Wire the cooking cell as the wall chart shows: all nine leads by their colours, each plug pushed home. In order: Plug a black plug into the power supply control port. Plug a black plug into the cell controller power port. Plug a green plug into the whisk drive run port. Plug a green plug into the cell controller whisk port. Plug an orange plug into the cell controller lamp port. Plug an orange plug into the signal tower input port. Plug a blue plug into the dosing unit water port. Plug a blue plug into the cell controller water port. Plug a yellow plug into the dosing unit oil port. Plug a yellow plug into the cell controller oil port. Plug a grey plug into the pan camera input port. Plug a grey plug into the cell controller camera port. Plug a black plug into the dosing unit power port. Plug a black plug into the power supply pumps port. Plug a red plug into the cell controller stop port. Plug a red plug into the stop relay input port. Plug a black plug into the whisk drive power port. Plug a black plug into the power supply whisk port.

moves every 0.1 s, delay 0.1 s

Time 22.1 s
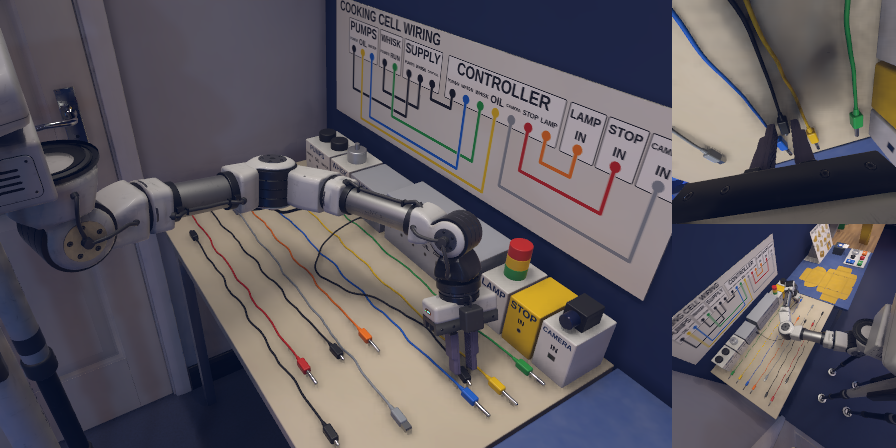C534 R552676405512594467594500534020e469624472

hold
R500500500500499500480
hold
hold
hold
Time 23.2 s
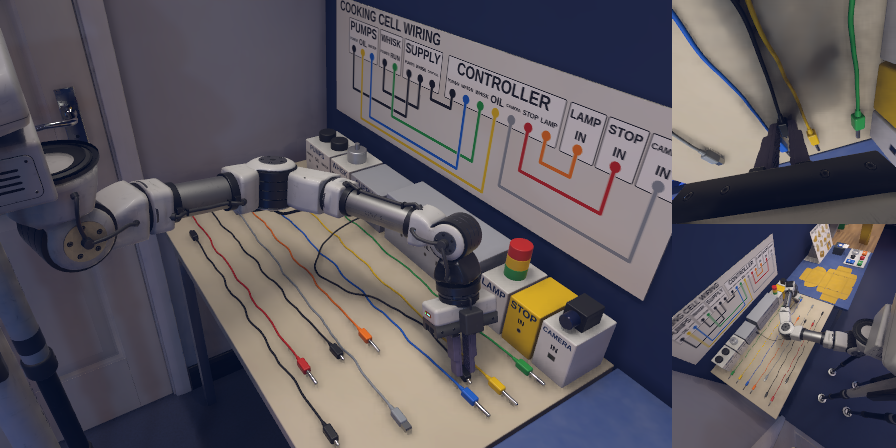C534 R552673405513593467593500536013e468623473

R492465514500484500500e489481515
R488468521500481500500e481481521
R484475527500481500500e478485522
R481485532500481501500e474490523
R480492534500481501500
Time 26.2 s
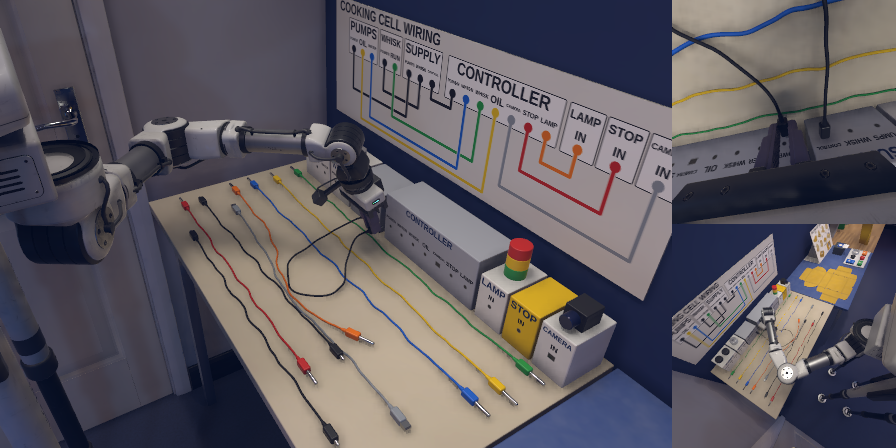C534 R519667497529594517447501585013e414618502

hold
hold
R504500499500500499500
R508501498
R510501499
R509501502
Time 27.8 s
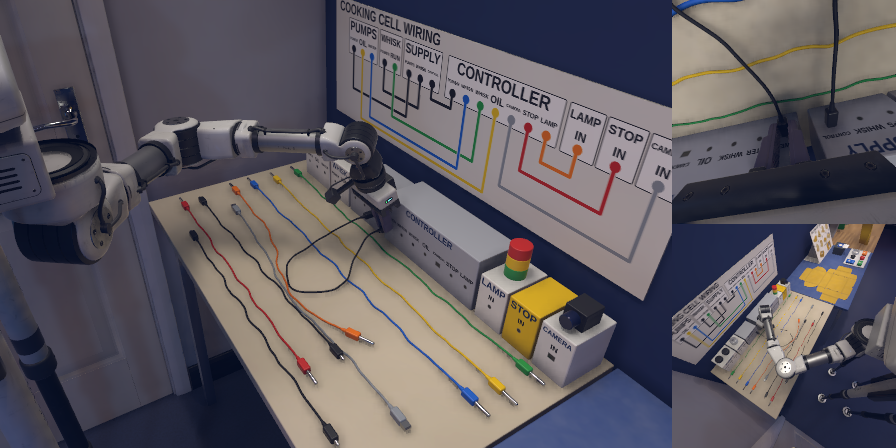C534 R526667498529594517448501585013e421617501

R508502505
R504502503
R501502501
R500502500
hold
hold
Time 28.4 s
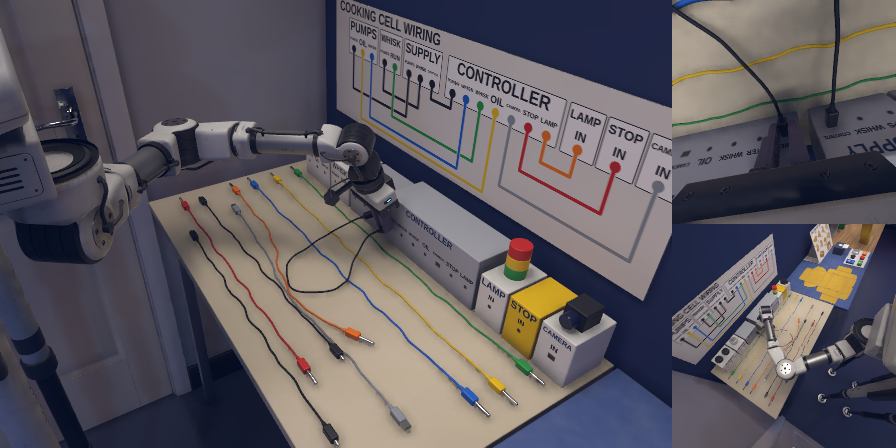C534 R526667498531593518448501585013e419618501

R500500501
R501500501
R504500503
R508500505
R509500506
hold
R508500506502500497500
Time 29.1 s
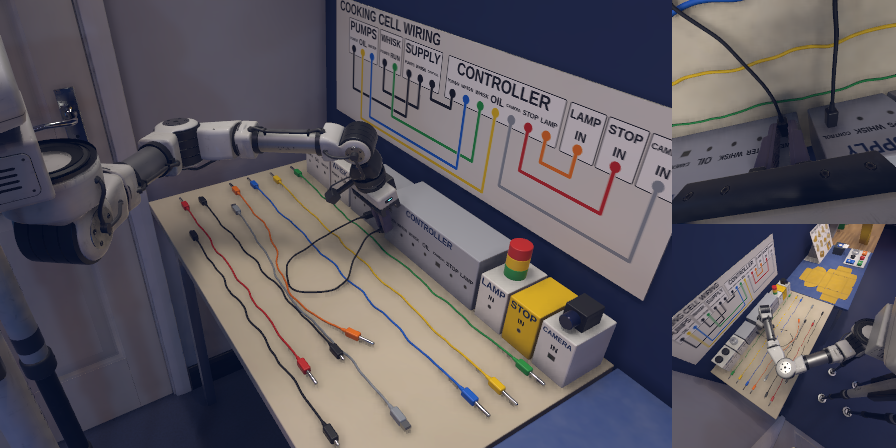C534 R526667498529594517448501585013e421618501

hold
R507500505
R504500503
R500500501502500497515e495499501
R500500500501500498511e496499501
Re497498501
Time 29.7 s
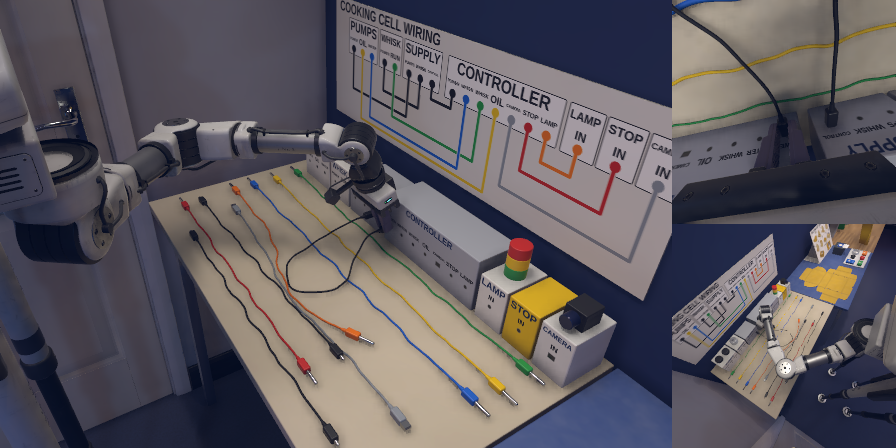C534 R526667498530594518448501585013e420618501

hold
R499498500
R494489499
R487477500
R478467506501500499500
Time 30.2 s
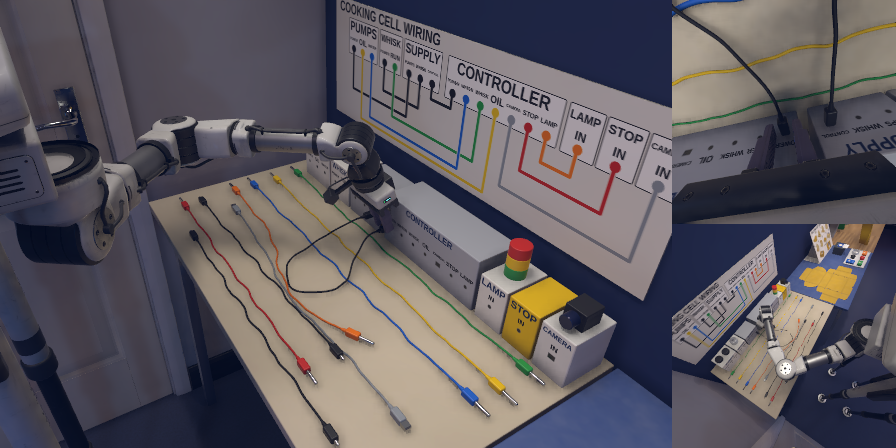C534 R524664498531593518448501585024e417615502

R471464515
R466474528501500499500e463490503
R465487538500500498516e460495502
R466496544501499498500e460500500
R467500546e463507498
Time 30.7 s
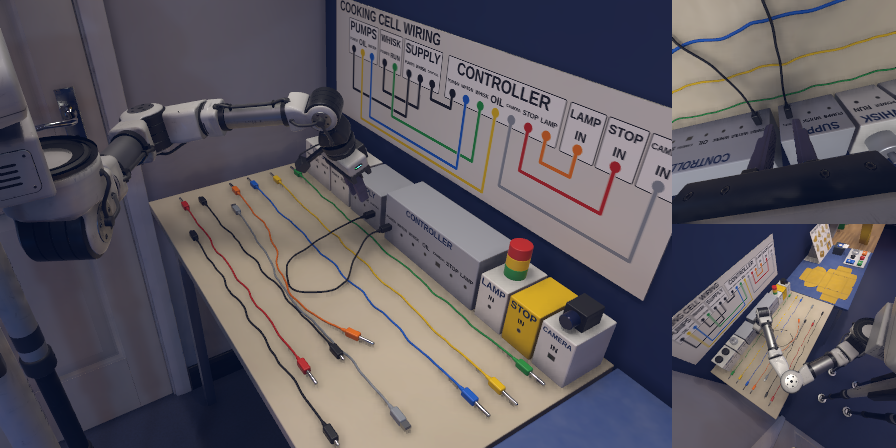C534 R508651511534592520448501585024e398612503

R467498547501500499500e466505496
R467499547501500498500e469504496
R467501547501500498500e471506495
R467501547501500499500e476507495
R467499546501500498500e479503495
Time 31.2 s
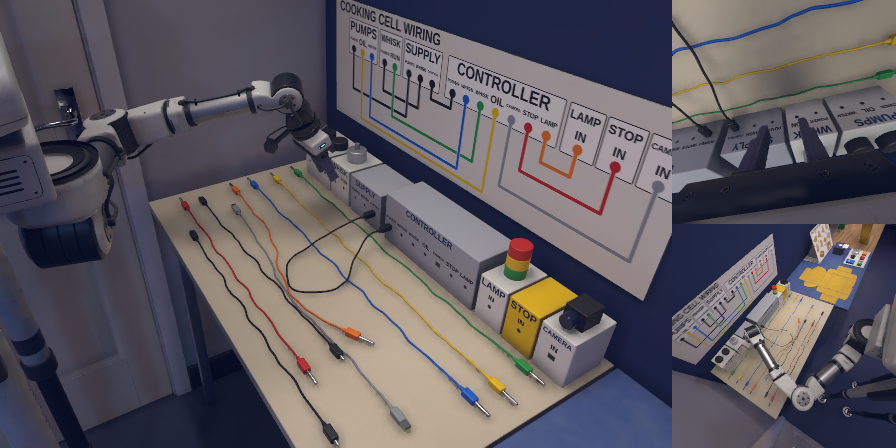C534 R491651536536591522448501585040e383615501

R467500546501499498500e481503495
R468501547502499498500e486504496
R468503547e490503497
R471509547501500498500e495507498
R475514546501500498500e500510499
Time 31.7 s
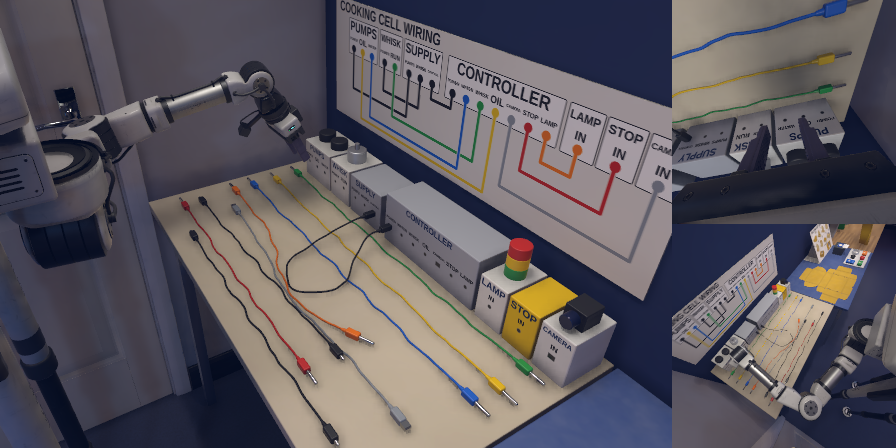C534 R473652560539589524447500585040e376617499

R482519539502500499500e504510500
R489519530502499499500e506508501
R494515520
R497509512
R499504505
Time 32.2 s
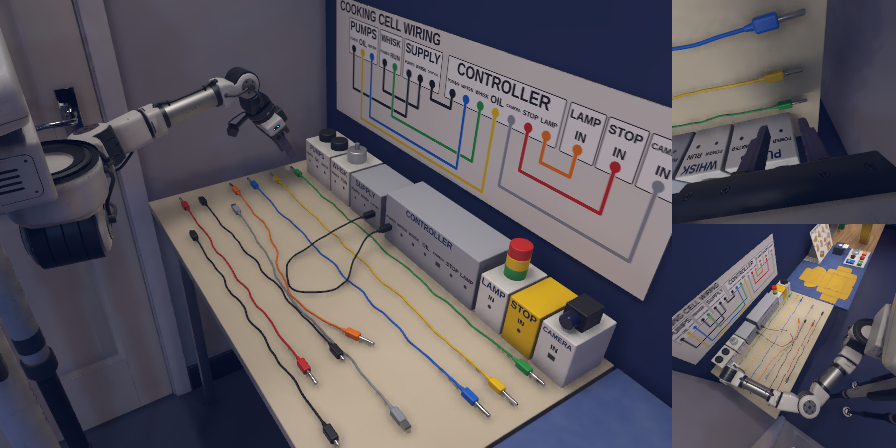C534 R466660576541588525446500584040e379621499

R500502502
hold
hold
R500500500
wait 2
R503508501500501500500
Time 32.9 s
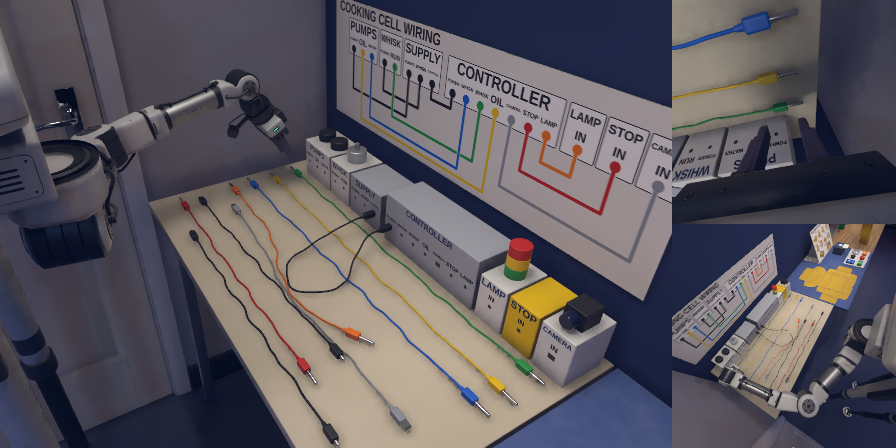C534 R466661577540588526446500584040e379621500

R505517501
R508524502
R509525503
R509523503
R507518504e509506501
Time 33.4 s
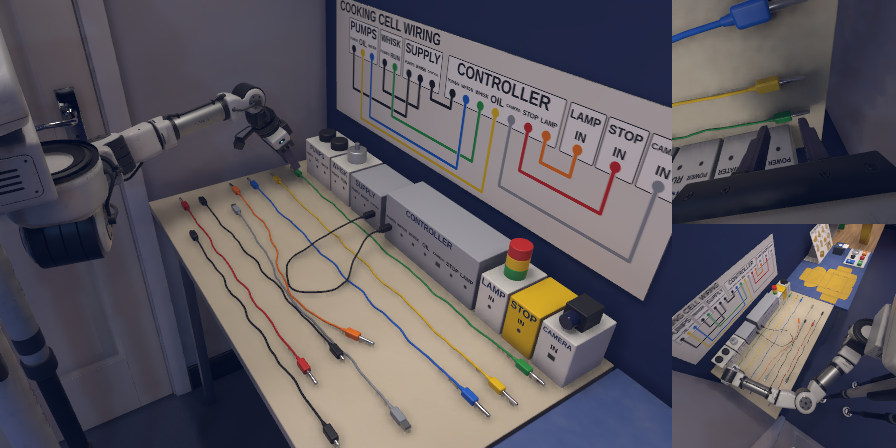C534 R470672578541588525447500585040e384627500

R505512503e507501502
R504508502
hold
hold
hold
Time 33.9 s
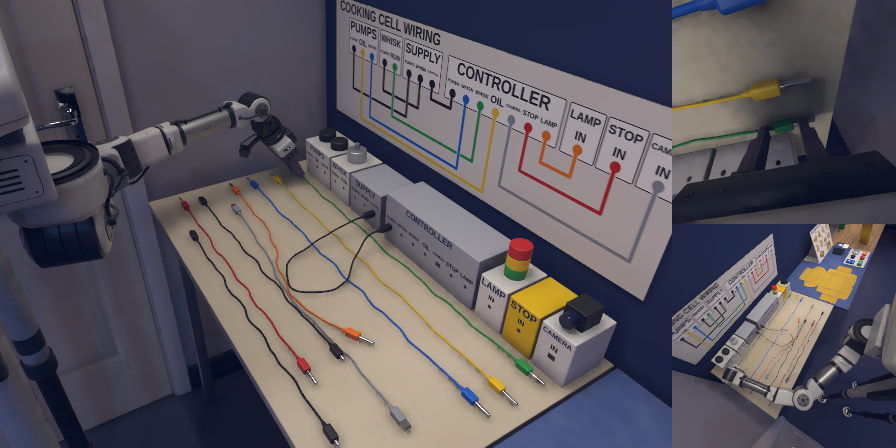C534 R471676579541588525447500585040e386627500

R500500500500500500479
hold
hold
hold
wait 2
R498497499
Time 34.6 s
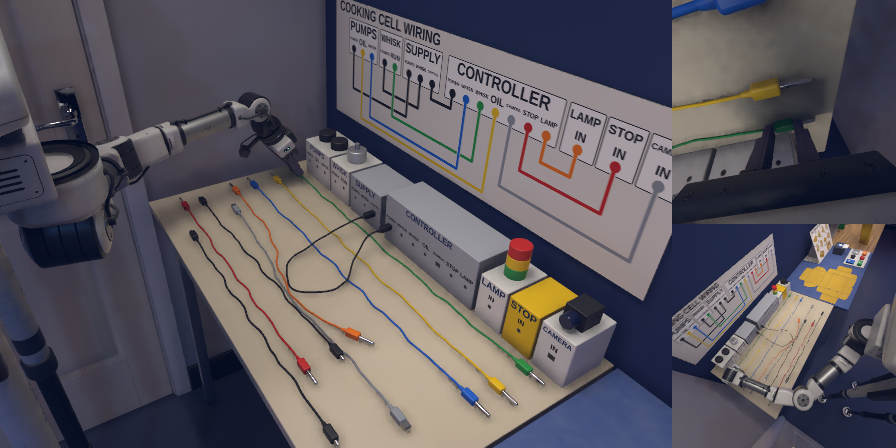C534 R472676579541588525447500585027e386627500

R496491498
R490489495
R484493490
R483500490
R489507493
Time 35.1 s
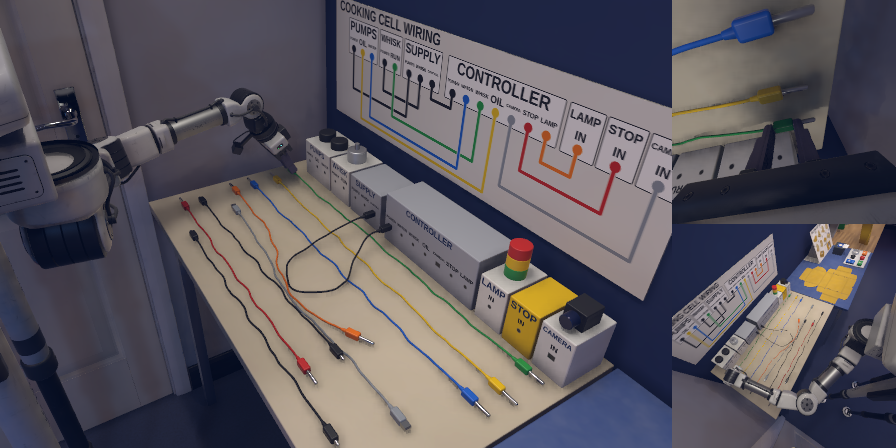C534 R466672576541588526447500585027e378628498

R495510497
R498508499
R500504500500500500514
R500501500500500500507
hold
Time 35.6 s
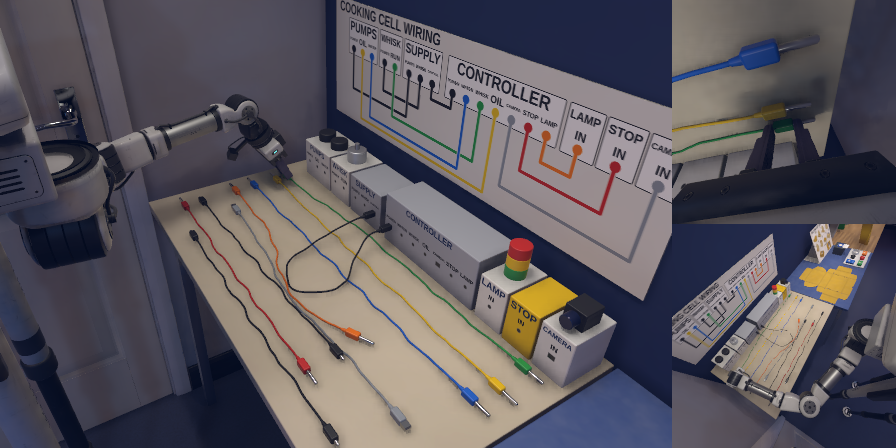C534 R464676575541588525447500585027e377630497

R500500500
hold
hold
R499497499
R496490497500497500500
R495487497499492501500e494491500
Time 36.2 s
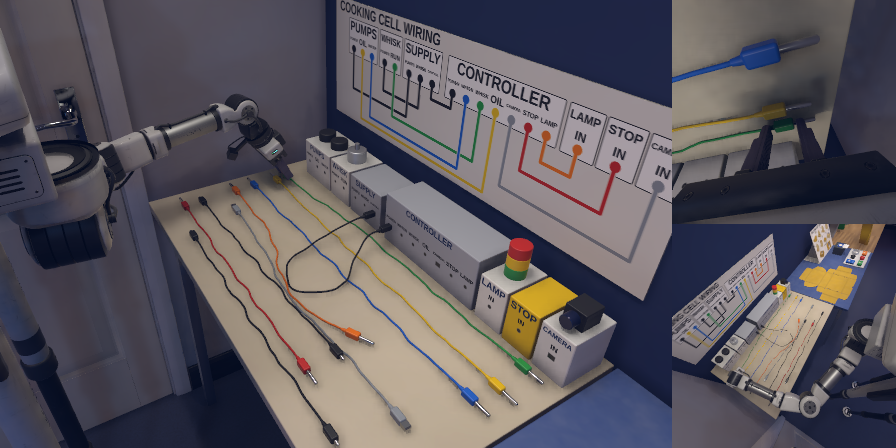C534 R464674575540588526446500584034e376629497

R496490498498486501500e496489501
R497494500498482501500
R497495500498481501500
R499494499498481501490
R499494499498481500500
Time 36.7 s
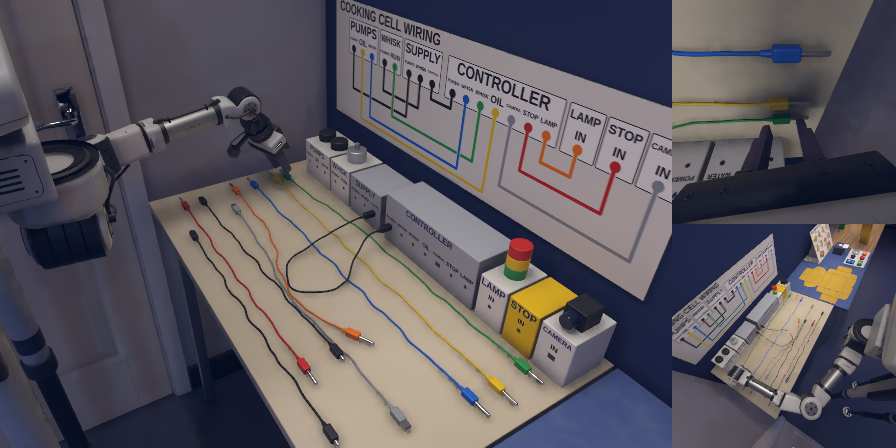C534 R462670574530589533423502564034e376625498

R500495499498481500500
R500495499498480500500e506492503
R501495499498480500500
R501494499498481500500
R502495499498481500500
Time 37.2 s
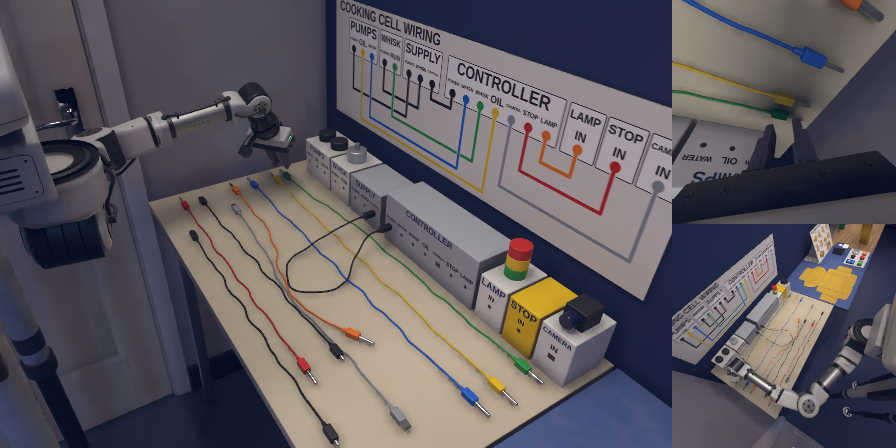C534 R462667574518591538406504534024e379622499

R502495499498481500500
R502496499499480499500
R503496498499481499500e511494503
R503497498498481499500
R503496498498481499500
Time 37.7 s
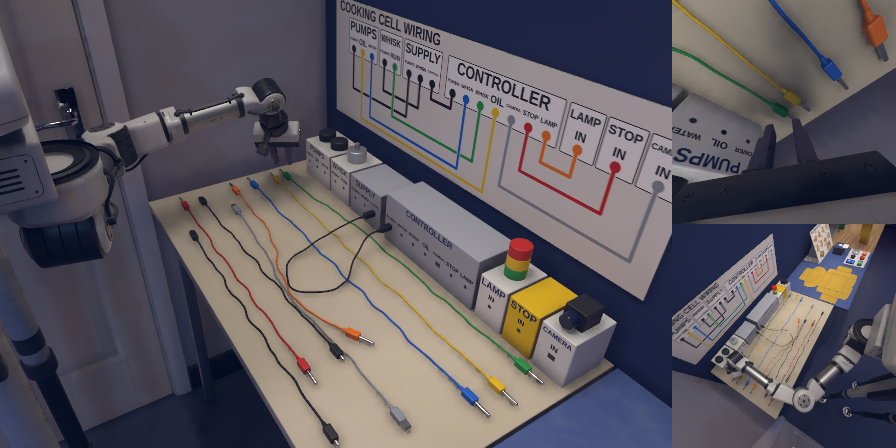C534 R464665573505592539400506499024e386620501

R503496499498480499500
R504497498499481499500
R504497498499481499500
R504497498499481498500e516495503
R503497499499482498500
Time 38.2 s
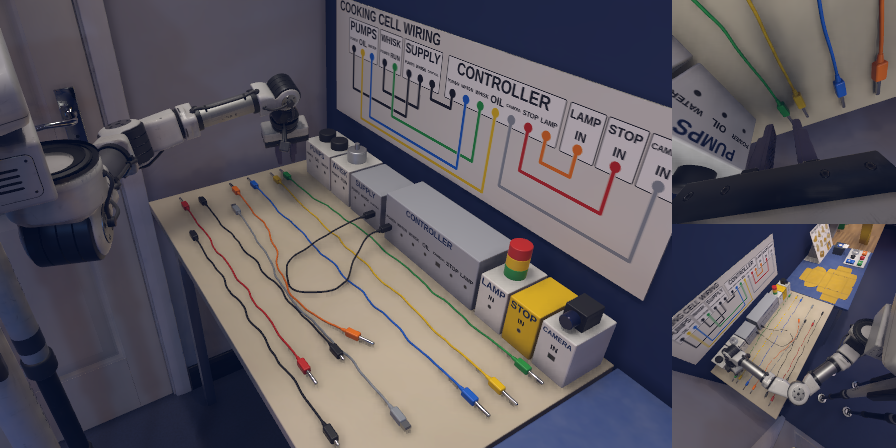C534 R466664572494593536407508464024e394618503

R503497498499485499500
R502498499499489499500
R502499499500494499500
R500500500500497500500
R501500499500499500500
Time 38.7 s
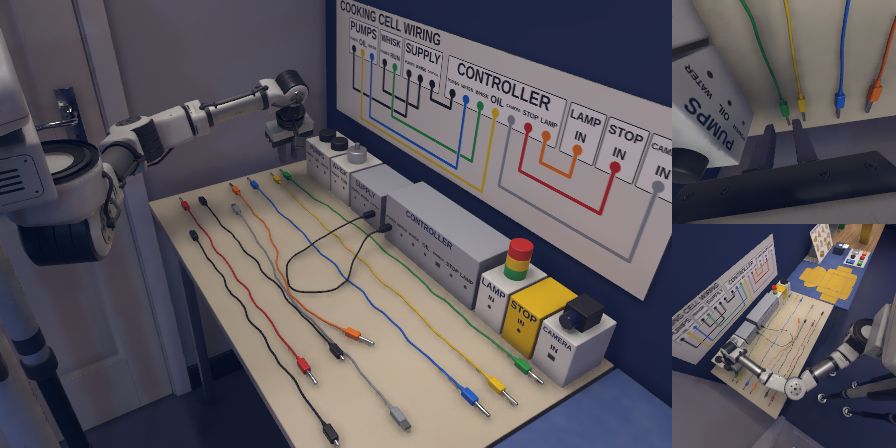C534 R466663571490594533415509449024e398618503

R500500500500499500500
R500500500
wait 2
R499508501
R498516503
R497524505500499500500
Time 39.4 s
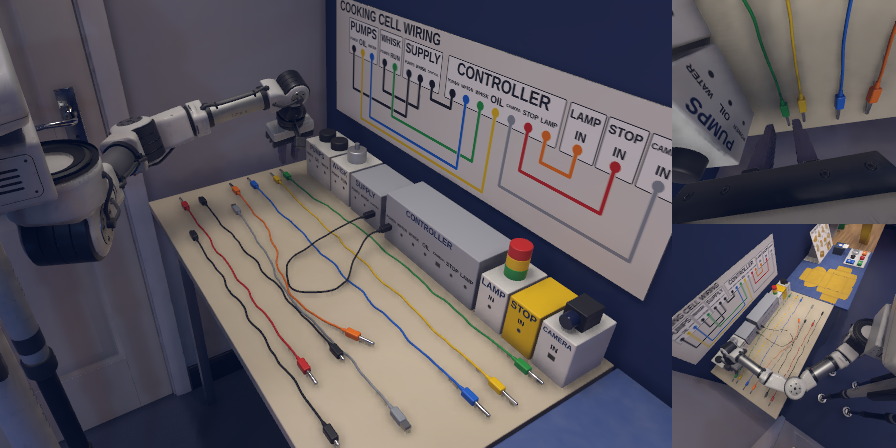C534 R466665572490594533415509448024e398620503

R497525507
R498523506500499500500e502507499
R498518506
R498511505
R499508503
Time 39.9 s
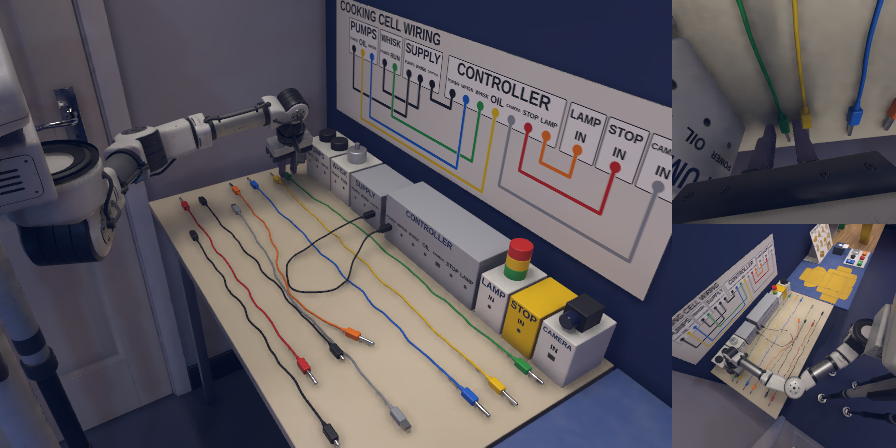C534 R465676575489594533416509446024e399624502

hold
hold
hold
R499500500500500500476
hold
hold
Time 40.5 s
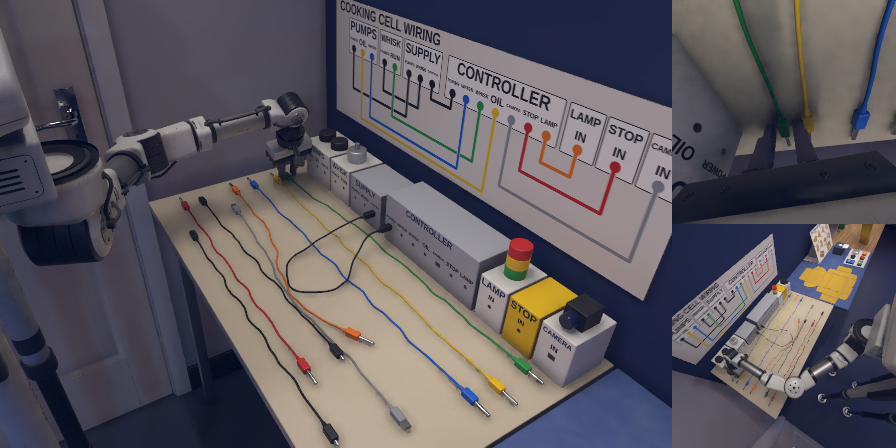C534 R465677575489594533416509447019e399624502

hold
hold
hold
R500495498500501500500
R500487495500503500500
R499479492500508500500
